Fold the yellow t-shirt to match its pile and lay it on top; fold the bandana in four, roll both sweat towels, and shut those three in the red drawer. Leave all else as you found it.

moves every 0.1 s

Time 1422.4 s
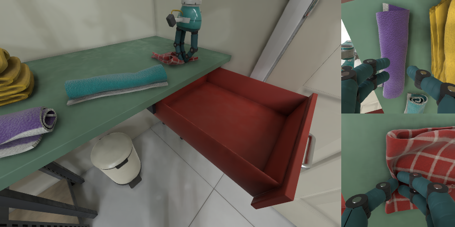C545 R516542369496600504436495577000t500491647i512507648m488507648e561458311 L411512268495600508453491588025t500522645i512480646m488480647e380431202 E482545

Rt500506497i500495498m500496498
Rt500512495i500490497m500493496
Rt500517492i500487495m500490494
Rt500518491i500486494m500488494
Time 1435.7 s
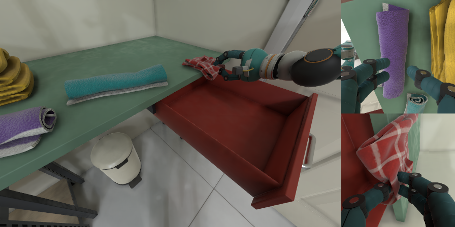C546 R548545357451531582484405526000t500488647i512506647m488505648e628482280 L411512268495600508453491588025t500522645i512480646m488480647e380431202 E482545

hold
R500499500499500500500
R502495499496499497500
R503491498492499495500
R503488498491499494500
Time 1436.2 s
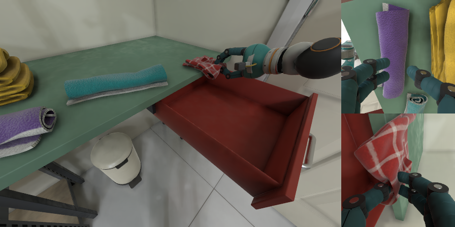C546 R548543356452537579480407532000t500488647i512506647m488505648e628476281 L411512268495600508453491588025t500522645i512480646m488480647e380431202 E482545

R503487498491498494500
R503487497490498494500
R503487497490498494500
R503486498490498493500
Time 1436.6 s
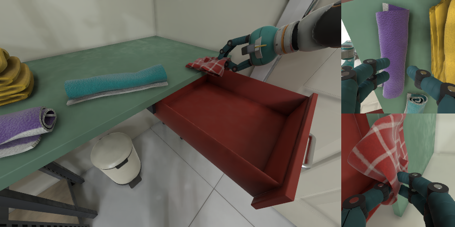C546 R550538355454552572472415544000t500488647i512505647m488505648e628464282 L411512268495600508453491588025t500522645i512480646m488480647e380431202 E482545

R503486498490498493500
R503486497491498494500
R503486497491498494500
R504486497490498493500e490468503
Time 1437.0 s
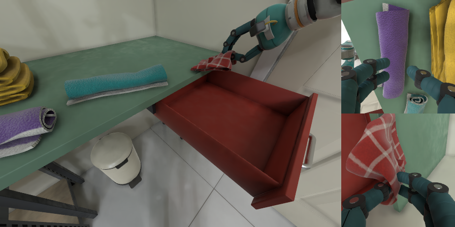C546 R551532354457565562463424554000t500488647i512505647m488505648e627451282 L411512268495600508453491588025t500522645i512480646m488480647e380431202 E482545

R503487497490498493500e491470502
R503487498491499493500e491476502
R504489497490499493500
R504487497491498493500
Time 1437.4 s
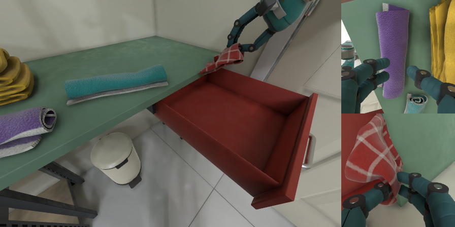C546 R553526353463577552454437562000t500488647i512505646m488505648e623440283 L411512268495600508453491588025t500522645i512480646m488480647e380431202 E482545

R504487495491497493500e498490498
R504489495491497493500
R504491495490497494500
R504494496491498494500
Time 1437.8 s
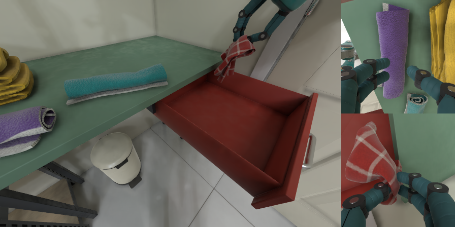C546 R555521350469587539446450568000t500488647i512505646m488505648e622436283 L411512268495600508453491588025t500522645i512480646m488480647e380431202 E482545

R503500496491498493500
R502507497492498494500
R502512498494498495500
R502515499495498495500
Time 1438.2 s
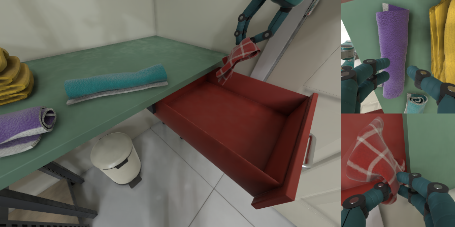C546 R556524349476593528440463571000t500488647i512505646m488504648e618436286 L411512268495600508453491588025t500522645i512480646m488480647e380431202 E482545

R501515500496498496500
R500515500497499497500
R500515500498499498500
R500516500498499499500
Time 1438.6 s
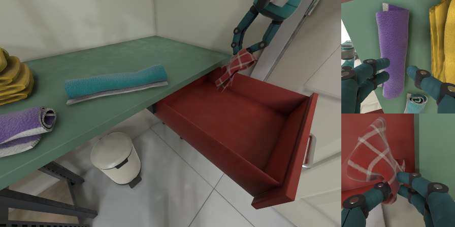C546 R556530349480595523437470571000t500488647i512505646m488504647e615438290 L411512268495600508453491588025t500522645i512480646m488480647e380431202 E482545

R500516500
R500515501499500499500
R499515501
R499515501e492503507
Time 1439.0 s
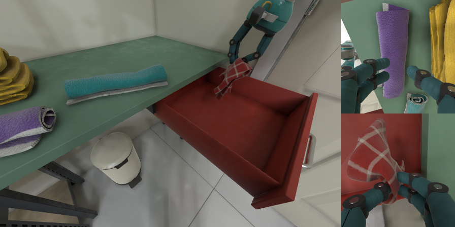C546 R556537349481596521436472572000t500488647i512505646m488504647e612440293 L411512268495600508453491588025t500522645i512480646m488480647e380431202 E482545

R499514501499499499500
R500508500
R500503500500500500500
R500500500
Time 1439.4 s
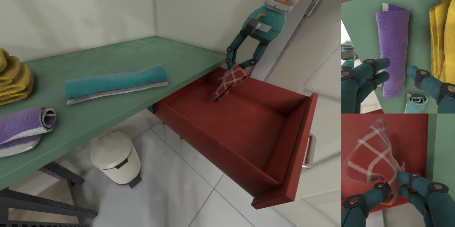C546 R556541349482596520435473571000t500488647i512505646m488504647e610441295 L411512268495600508453491588025t500522645i512480646m488480647e380431202 E482545

hold
hold
hold
hold
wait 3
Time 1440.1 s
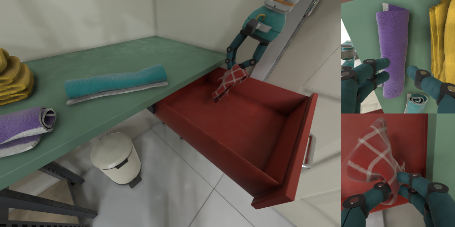C546 R556541349482596521436472571000t500488647i512505646m488504647e610441295 L411512268495600508453491588025t500522645i512480646m488480647e380431202 E482545

R501506499
R502512499
R503514498
R504513497
